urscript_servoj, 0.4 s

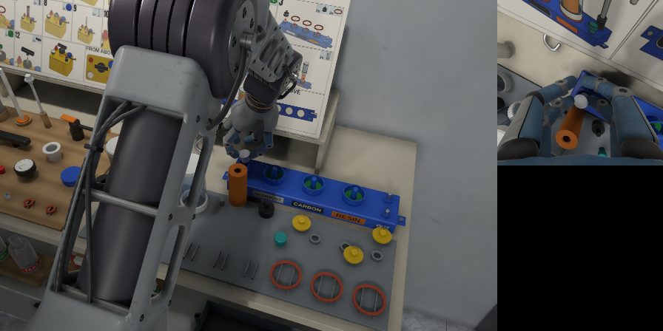R joints 1 43 89 21 44 49, 945 56 94, 12 25 -96, 45 -88 -17, 5, tips 18 -11 145, 18 10 145, -18 17 147, -18 -17 147. Torso joints 392. Camera 287 -162 748, 66 21 -72, 32 -95 2
servoj([0.0088, 0.7493, 1.5447, 0.3649, 0.7637, 0.8483])
rq_move(245)
set_thumb([0.018, -0.011, 0.145])
set_index([0.018, 0.010, 0.145])
set_middle([-0.018, 0.017, 0.147])
set_ring([-0.018, -0.017, 0.147])
set_torso([0.392])

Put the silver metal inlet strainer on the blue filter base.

servoj([0.0186, 0.7612, 1.5267, 0.3932, 0.7970, 0.8272])
set_thumb([0.018, -0.011, 0.144])
set_index([0.018, 0.009, 0.144])
set_middle([-0.018, 0.009, 0.144])
set_ring([-0.018, -0.009, 0.144])
